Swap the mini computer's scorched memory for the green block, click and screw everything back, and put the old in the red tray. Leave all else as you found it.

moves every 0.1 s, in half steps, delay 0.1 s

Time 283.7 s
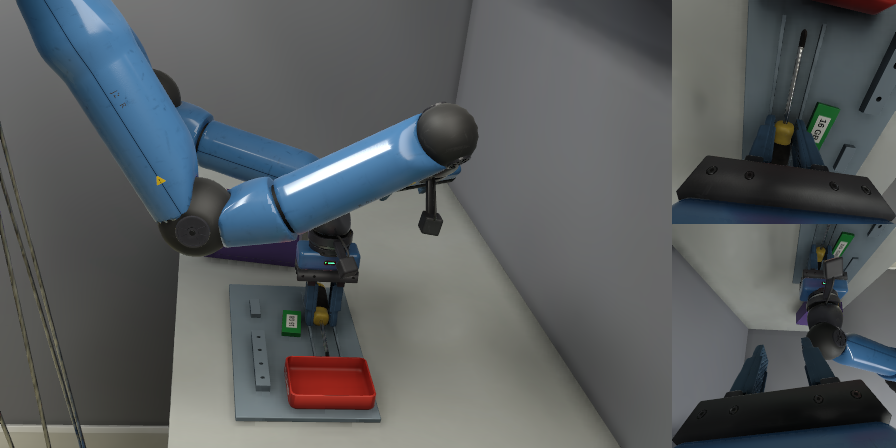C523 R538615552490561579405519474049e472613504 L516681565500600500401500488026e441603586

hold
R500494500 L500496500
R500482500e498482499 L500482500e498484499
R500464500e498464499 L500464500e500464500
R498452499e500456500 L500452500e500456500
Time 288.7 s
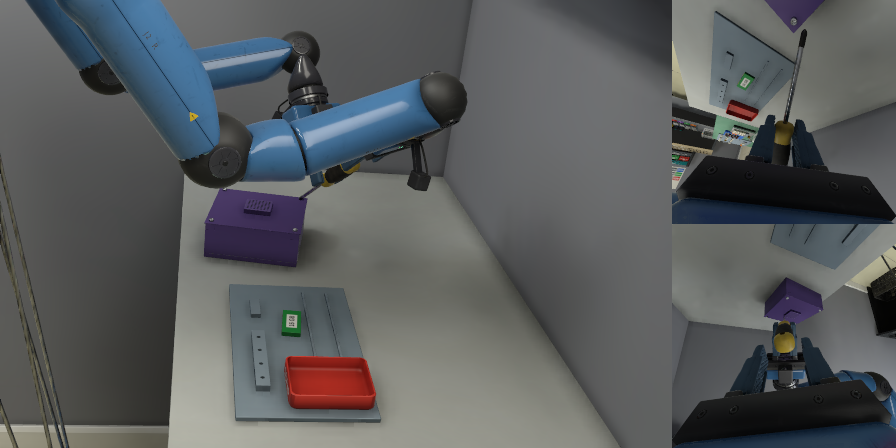C523 R524619589461564566421513440049e474597521 L514637605531580449586500552026e420597611

hold
hold
hold
hold
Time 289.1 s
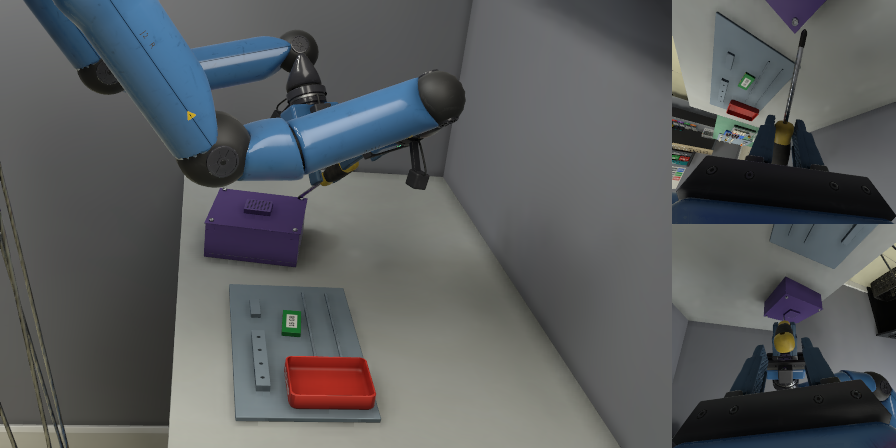C523 R523618589461564566421513440049e474597521 L513636605531580449586499552026e420597611

R491518516
R477536534
R470544544
R469544546
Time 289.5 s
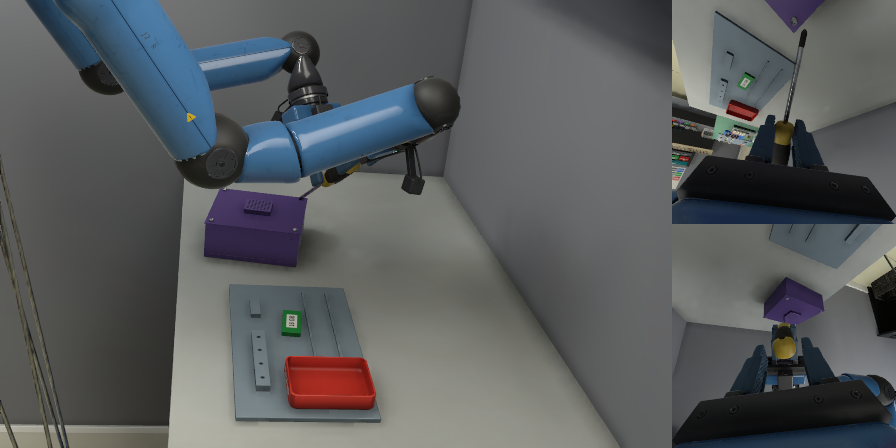C523 R522622592460564566421513440049e472598522 L514637605531580449586500552026e420597611

R473542543
R478536536
R487520520
hold
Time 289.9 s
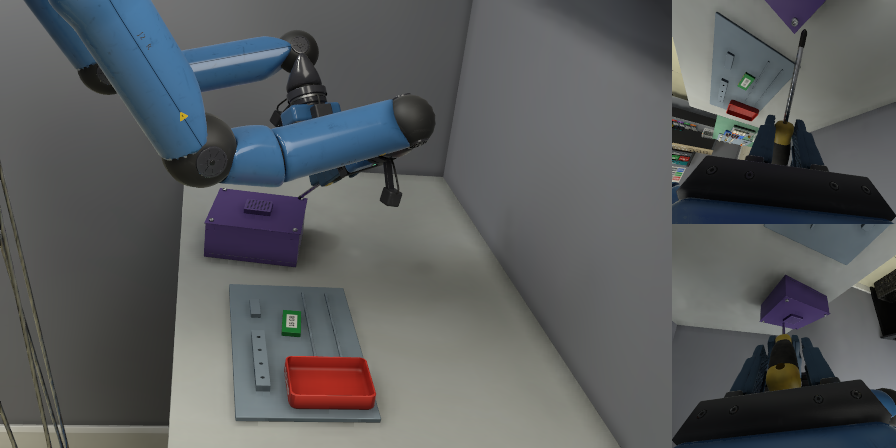C523 R516631602460564566421513440049e469599525 L514636605531580449586500552026e420597611

hold
R501498498501500498460
R500498500500500500460
R500500500500500500460
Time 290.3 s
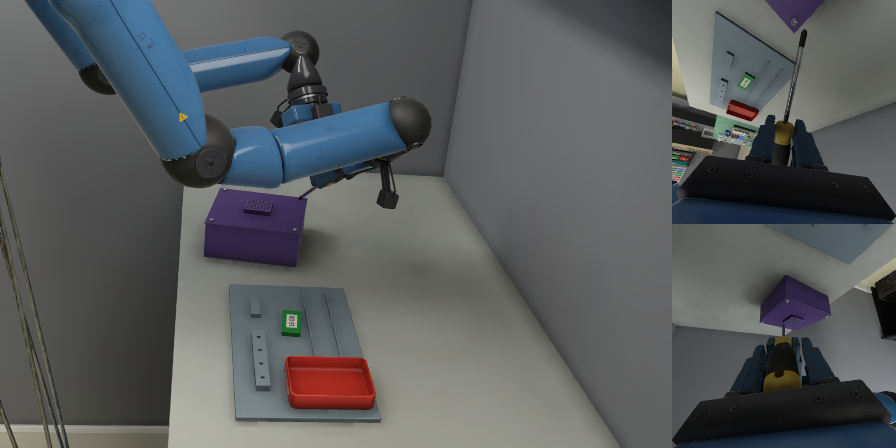C523 R515632602461564566421513440049e468599525 L514637605531580449586500552026e420597611

hold
R498500499500500500464
hold
R498498499
